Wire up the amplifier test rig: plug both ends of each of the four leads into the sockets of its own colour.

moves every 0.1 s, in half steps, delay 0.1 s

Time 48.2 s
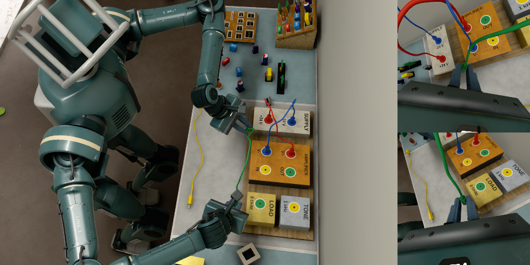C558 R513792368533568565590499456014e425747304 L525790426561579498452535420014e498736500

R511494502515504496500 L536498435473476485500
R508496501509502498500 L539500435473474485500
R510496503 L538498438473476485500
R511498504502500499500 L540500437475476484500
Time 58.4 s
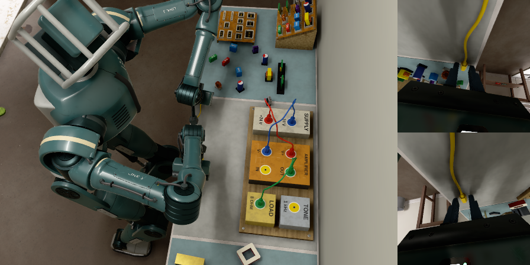C558 R478818382492580440599500487024e478740348 L487819483518580557405500530024e495736514

R500508500 L502510499
R500508500
R500508500501500502500
hold
R500506500501500502476 L500506500498500501476
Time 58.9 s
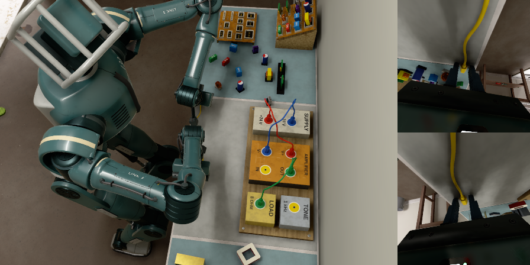C558 R478818382492579440599499487024e478741349 L487819483518580557405500530024e495737514

R500504500 L502504499
R500502500 L500502500
hold
hold
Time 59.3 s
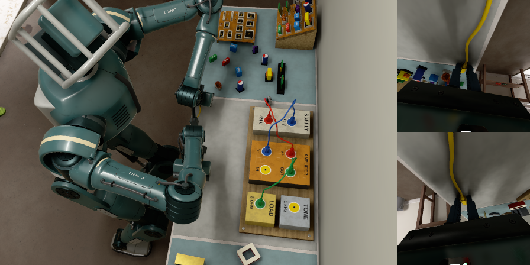C558 R478818382492579440599499487014e478741349 L487819483518580557405500530014e495737514

hold
R497500500
hold
hold
hold
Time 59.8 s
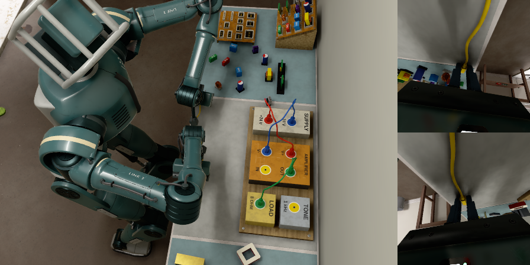C558 R478818382492580440599500487014e478741348 L487819483518580557405500530014e495737514

R500492500 L498492501
R500478500 L498478501
R506448498503500500500 L502450499497498500500
R514422495506502498500e484430482 L502426496496496498500
R526408488512504496500e470408470 L502412493489494496500
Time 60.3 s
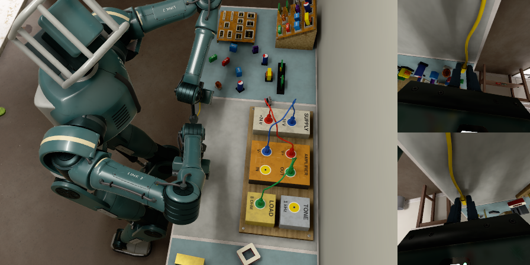C558 R479808382492581442599500486014e476733346 L487809483518581555404501529014e493731517

R538404484521504494500e453420448 L504410489482490496500
R548416481527504492500 L508424484474486495500
R554430479531506491500 L509438478470482493500
R557446476533506490500 L512452473467482493500
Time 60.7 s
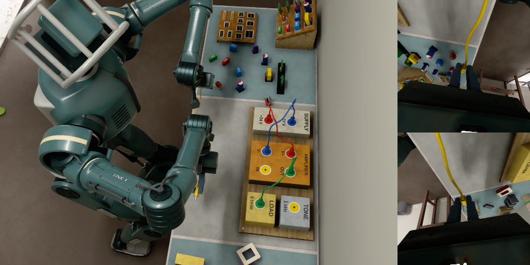C558 R488790378495591459598497483014e465721333 L489792479517589541402510519014e487721528

R560456477534506489500 L514462469466482491500
R563466477534506489500 L518470464466482491500
R564474479532506489500 L518478458467482493500
R566482478532508489500 L522484450465482494500
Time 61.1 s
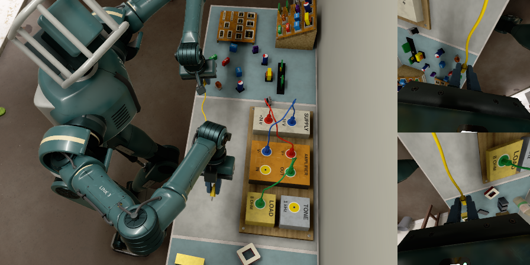C558 R501782373501598482597495477014e456722323 L492785472518596520402518502014e482721535

R566488478534508489500 L524490446464482492500e494504509
R565492480534506489500 L528494441464482492500e500504503
R562496483534506489500 L530498437466482491500
R562502486534506489500 L532502430466482491500
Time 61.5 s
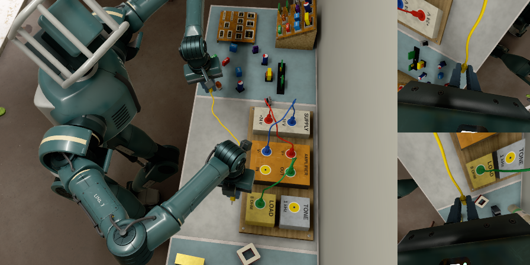C558 R514779369508600504596494472014e452727318 L497783461521598500403521486014e483722535

R559506488533506490500 L533504427466482491500
R556510490533506490500 L536508425466482491500
R552512493534506489500 L538510421466484491500
R549516495534506489500 L538510418464482492500
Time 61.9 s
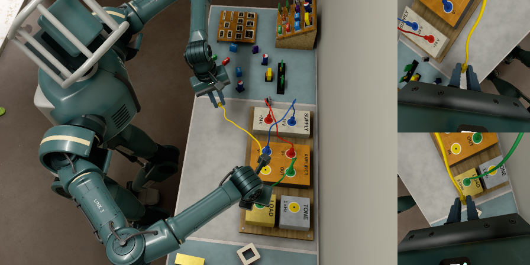C558 R527781366517594531594495466014e451733316 L505785443529593477408521466014e487727531

R545518496534506489500 L538512418464482492500e521524469
R542518498534508489500 L539514420464482489500
R538520501534508489500 L539514420464482489500
R534522505532506489500 L538514421466482491500
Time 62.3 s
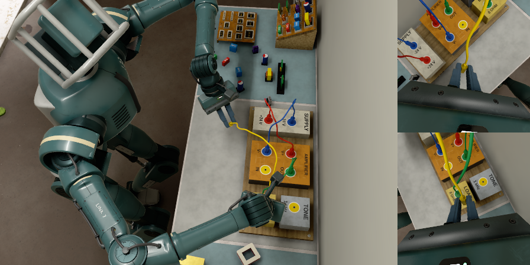C558 R535785365525583550592496460014e450741315 L512787428538584461414516451014e492733523

R528522507532506489500 L537516424466484491500
R524524509531506491500 L537518424466484491500
R523526510527506492500 L537518427467482493500
R520526513521504494500 L536518435472484493500e510554454
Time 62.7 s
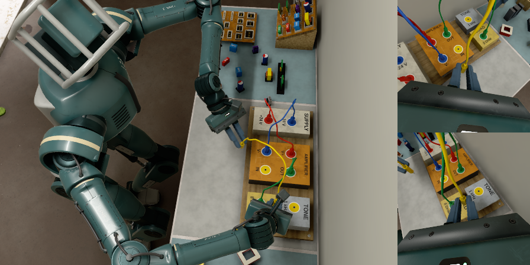C558 R542790367534566567590499456014e450750315 L521791409549568445423504436014e495745514

R515526513514502495500 L530518447480490493500e507542460
R510520513508502497500 L521516464488494494500
R504514509 L511512482
R504504505 L505504494
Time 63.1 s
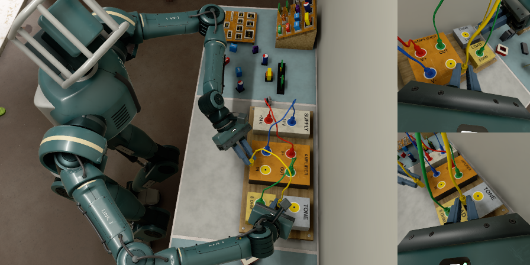C558 R545794369536560571589500454014e451754316 L526794401554560442427500432014e496752508

R501502502
L500502500
hold
R500500500 L503500500498500501500
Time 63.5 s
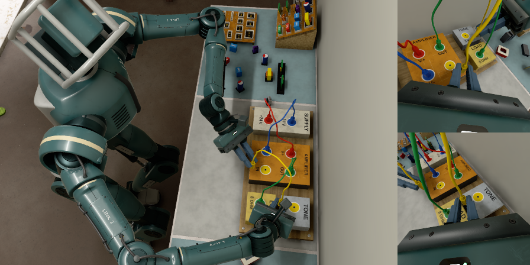C558 R545795369536560571589500454014e451754317 L526795400554560442427500432014e496752507

R514500502 L515500503
R531502504 L528502507
R543506507 L539504508
R546508505 L544508509
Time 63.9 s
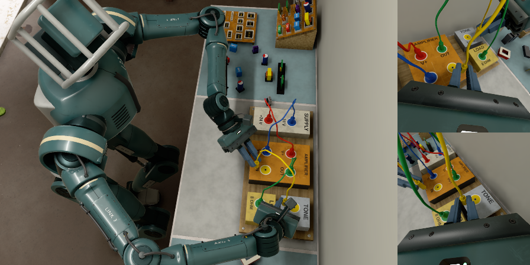C558 R551796370536560571589501455014e457755321 L533795402554560441427499432014e496752508

R538512504 L535512506
R525516503 L522516503
R511518502 L511518502e500502497
R504518499 L503518500
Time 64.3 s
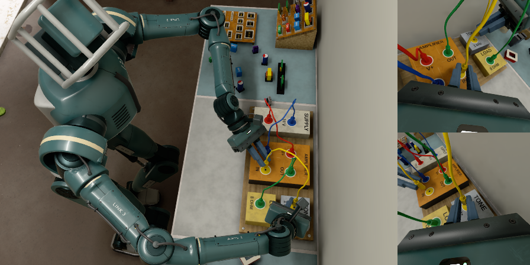C558 R556799371536560571589500454014e462757326 L537799403554560441427499432014e496753508

R502516499 L500516500
R500516500 L500516500
R499520498497500500500 L500518500503500500500
R497526500497500502500 L498522501
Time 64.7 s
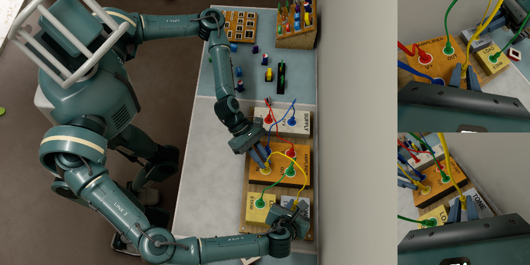C558 R556801370537560571589500454014e462758327 L537801402554560441427500432014e496755508

R497524500495498504500 L498524501502500503500
hold
hold
R497518500498500504500
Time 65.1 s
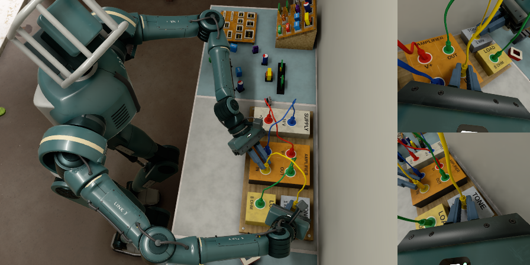C558 R556802370537561571589499454014e462759327 L537802403554560441427500432014e496756508

R497518500 L498516501
R497528500495500504500 L498526501504500505500
R498538497494498505500 L498536501505500506500
R496550495492498506500 L497548502509500508500
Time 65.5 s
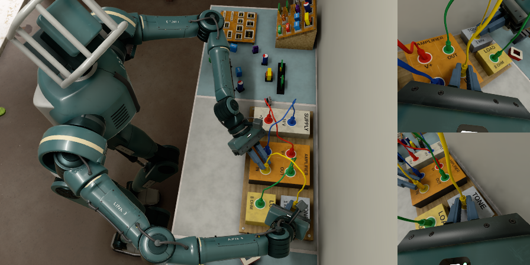C558 R556802370537560570589499454014e462759327 L537802403555559441427500432014e496756508

R496560495492500509500 L497558502510500510500
R496566495490500510500 L498564504510498513500
R496572495 L498568504
R496570495488498511500 L498568504511500514500
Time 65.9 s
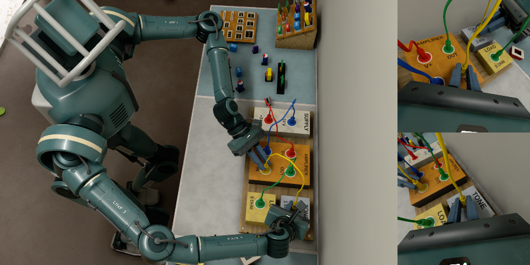C558 R556804370538560570589498454014e463760328 L537804402555559441427501432014e496758507

hold
hold
R496546495492500509500 L497544502508500511500e502496493
R498528497496500508500 L498528501504500509500e502494496
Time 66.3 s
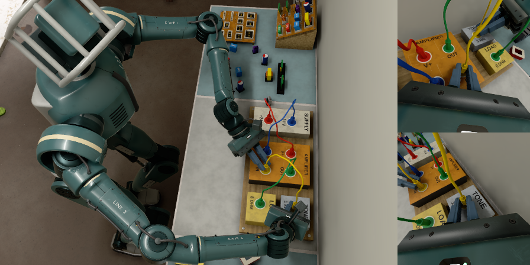C558 R556804370538560570589498454014e463760328 L537804402555559441427501432014e496757507

R499514498499500506500 L498512501502500506500e502492499
R499500498501500504500 L500500500500498503500
R500498500 L500496500
hold
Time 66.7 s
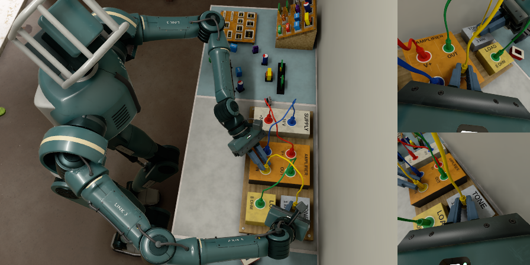C558 R556804370537560571589500454014e462760327 L537804403555560441427500432014e496757508

hold
hold
R499498498500500500516 L500498500500500500516
L498500501
R495496494 L494500505
